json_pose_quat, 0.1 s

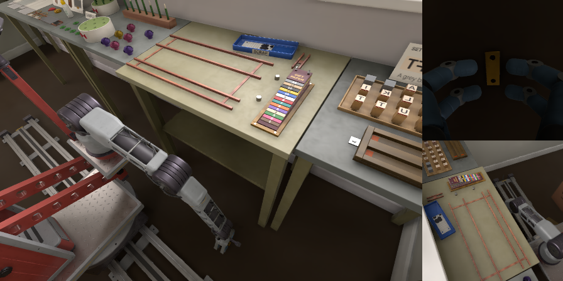R 339 -582 18, -1 0 -100, -99 -11 1, 30, tips 19 -23 131, 18 23 131, -18 23 130, -18 -23 131. Base. Camera 176 -784 1225, 43 44 -78, 61 -79 -11
{"arm": {"position": [0.339, -0.582, 0.018], "rotation": [0.003, 0.744, -0.668, -0.002], "gripper": 0.030, "thumb": [0.019, -0.023, 0.131], "index": [0.018, 0.023, 0.131], "middle": [-0.018, 0.023, 0.130], "ring": [-0.018, -0.023, 0.131]}, "base": [0.000, 0.000, 0.000]}

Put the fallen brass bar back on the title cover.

{"arm": {"position": [0.339, -0.582, 0.016], "gripper": 0.029, "thumb": [0.019, -0.022, 0.131], "middle": [-0.018, 0.023, 0.131]}}
